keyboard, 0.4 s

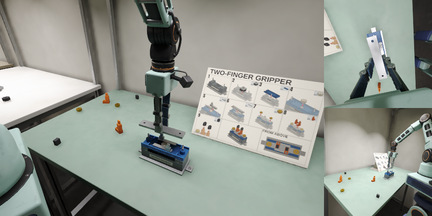R 4 312 474, 0 100 1, -44 0 -90, 31. Base. Camera 460, 1 47 88, 100 -1 0

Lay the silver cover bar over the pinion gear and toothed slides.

> d10 f18 s8 e1 x11
